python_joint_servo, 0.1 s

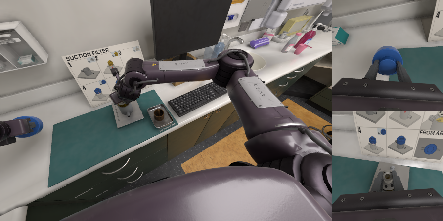R joints 93 17 -93 97 -56 -34 -46, 584 91 142, 66 33 -68, 45 -89 1, 22. L joints 121 94 -107 129 -79 -32 124, 472 439 183, 63 33 -71, 19 -94 -27, 43. Torso joints 710. Base. Camera 127 -18 548, 59 -17 -79, -28 -96 0
right.servo_j([1.627, 0.299, -1.624, 1.691, -0.972, -0.589, -0.808])
right.gripper.move(0.022)
left.servo_j([2.114, 1.639, -1.869, 2.248, -1.382, -0.563, 2.172])
left.gripper.move(0.043)
torso.move(0.710)
base.move(0.000, 0.000, 0.000)

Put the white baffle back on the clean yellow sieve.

right.servo_j([1.610, 0.303, -1.641, 1.694, -0.942, -0.606, -0.823])
right.gripper.move(0.000)
left.servo_j([2.114, 1.639, -1.868, 2.249, -1.382, -0.563, 2.173])
left.gripper.move(0.033)
